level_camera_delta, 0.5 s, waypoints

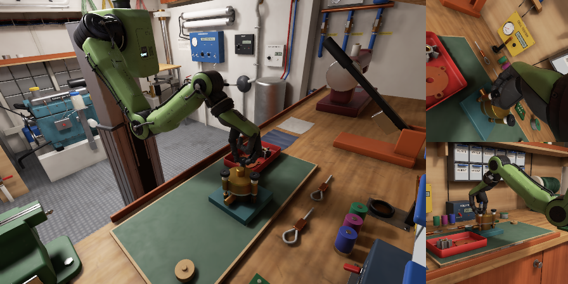R 64 325 485, -8 97 -21, 93 0 -37, 15, tips 13 30 124, 24 59 126, 7 60 125, -10 41 58. Camera 1347, -3 48 88, 100 6 0

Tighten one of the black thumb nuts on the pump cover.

R500499500510517495486t508536484i497482492m498483491r499501498
